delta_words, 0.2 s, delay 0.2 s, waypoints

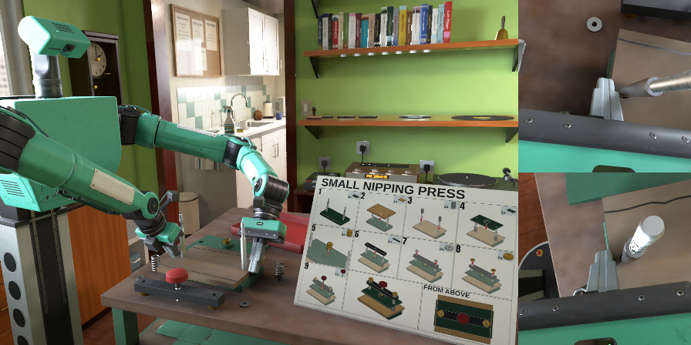R -244 445 1067, 25 82 52, 89 1 -46, 0. L -26 442 955, -25 82 -52, -89 2 46, 0. Base. Camera 483, -1 21 98, 100 3 0

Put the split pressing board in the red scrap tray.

R right 10 up 20 near 10 tipnear 1 cw 1 tipright 1 L left 10 up 20 tipaway 1 cw 1 tipleft 1 open 1 B500501500
